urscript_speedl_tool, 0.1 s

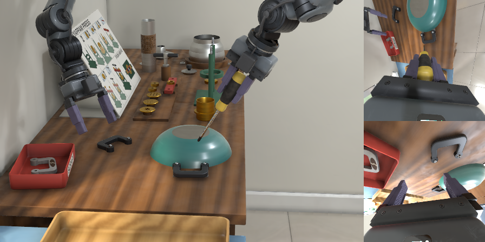R -226 553 1478, 39 87 -32, 63 0 77, 94. L 105 411 1293, -45 86 22, 79 50 -36, 30. Base. Camera 643, 0 35 94, 100 1 0

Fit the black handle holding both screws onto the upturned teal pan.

speedl(in_tool([0.000, 0.000, 0.000, 0.00, 0.00, 0.00]), a=5) # right
rq_move(0) # right
speedl(in_tool([0.000, 0.000, 0.000, 0.00, 0.00, 0.00]), a=5) # left
rq_move(254) # left
set_base([-0.017, -0.022, 0.00])
